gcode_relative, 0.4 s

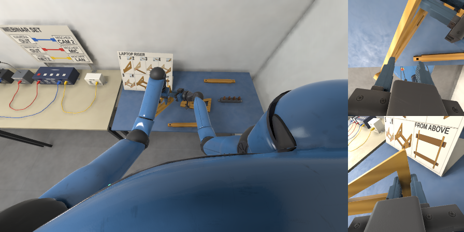R 638 -177 125, 69 57 -43, 56 -81 -18, 21. L 541 -87 198, 1 -1 -100, -53 -85 0, 44. Base. Camera 91 -20 851, 44 -14 -89, -31 -95 0

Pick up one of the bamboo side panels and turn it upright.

T1 G91 G1 X2.4 Y-1.1 Z18.9 A3.1 B-14.3 C6.0 S0.1
T2 G91 G1 X14.4 Y-6.6 Z5.2 A0.0 B0.2 C-6.3 S44.2
